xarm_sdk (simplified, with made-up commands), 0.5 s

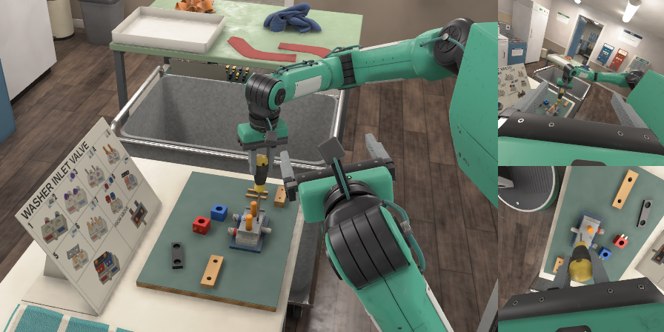R 483 -355 234, 0 0 -100, 99 12 0, 31. L 519 123 595, -14 -99 -7, -97 12 21, 110. Base. Camera 786 742 1028, -20 -80 -57, -98 22 4
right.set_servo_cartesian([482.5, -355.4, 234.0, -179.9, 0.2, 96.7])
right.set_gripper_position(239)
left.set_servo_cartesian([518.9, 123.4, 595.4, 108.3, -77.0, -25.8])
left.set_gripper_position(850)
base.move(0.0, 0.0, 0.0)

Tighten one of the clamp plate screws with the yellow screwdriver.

right.set_servo_cartesian([481.6, -356.1, 237.8, -180.2, -0.2, 151.6])
right.set_gripper_position(168)
left.set_servo_cartesian([518.7, 123.4, 595.3, 108.4, -77.1, -25.8])
base.move(0.0, -0.1, 0.0)
